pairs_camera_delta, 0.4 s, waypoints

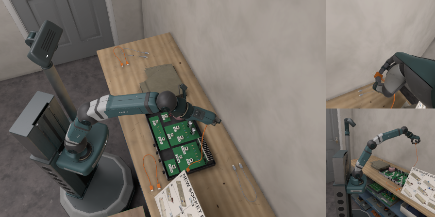R 198 50 1085, 41 27 87, 83 29 -48, 4, tips 18 31 109, 18 57 110, 6 45 63. Base. Camera 1410, 0 -55 -83

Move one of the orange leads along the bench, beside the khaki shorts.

position x=-137 y=-52 z=+28 rotation rx=+0.6 ry=-17.2 rz=+5.0 grip=-4 thumb thumb_x=+0 thumb_y=+19 thumb_z=-14 index index_x=+5 index_y=-23 index_z=-18 middle middle_x=+0 middle_y=+0 middle_z=+0
